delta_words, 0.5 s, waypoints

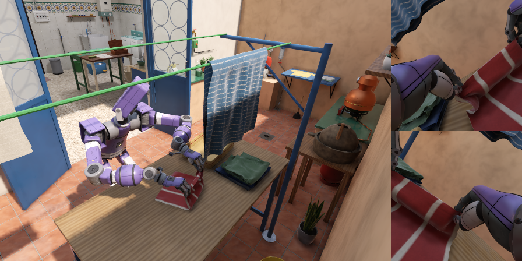R -19 906 896, 56 82 -14, 80 -57 -19, 0, tips 14 51 119, 23 61 126, 4 60 126, -12 52 122. L 56 899 1084, 46 82 -34, -65 57 49, 0, tips 17 -47 121, 23 -56 126, 6 -54 125, -12 -48 122. Base. Camera 995, 2 50 87, 100 -4 0

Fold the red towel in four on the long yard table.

R left 35 down 16 away 14 tipaway 1 tipleft 2t506524485i497474488m501486493r500500500 L left 39 down 19 away 15 tipaway 1 tipleft 1t504470481i496526487m499511494r500499500 B500500500
